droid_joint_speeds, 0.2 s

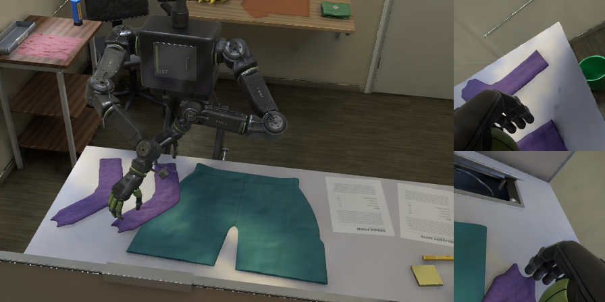R joints 83 0 -107 57 -124 77 -76, 616 -24 791, 0 0 -100, 80 -60 0, 54, tips 15 12 125, 21 81 125, 4 81 125, -12 82 122, -27 84 109. L joints 50 38 -77 130 46 -65 18, 308 10 801, 1 1 -100, -35 94 1, 56, tips 15 -11 124, 21 -81 125, 4 -82 125, -12 -83 122, -27 -84 109. Torso joints 367. Base. Camera 1849 489 2027, -79 -12 -60, -19 98 4

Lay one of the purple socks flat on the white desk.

[-0.06, -0.03, -0.03, -0.07, -0.03, -0.06, 0.01, 0.44, 0.000, 0.000, 0.000, 0.000, 0.000, 0.000, 0.000, 0.000, 0.000, 0.000, 0.000, 0.000, 0.000, 0.000, 0.000, -0.10, 0.02, -0.06, -0.06, -0.11, 0.10, -0.04, 0.48, 0.000, -0.018, 0.000, 0.000, 0.002, 0.000, 0.000, -0.001, 0.000, 0.000, -0.003, 0.000, 0.003, 0.005, -0.002, 0.000, 0.000, 0.000, 0.00]
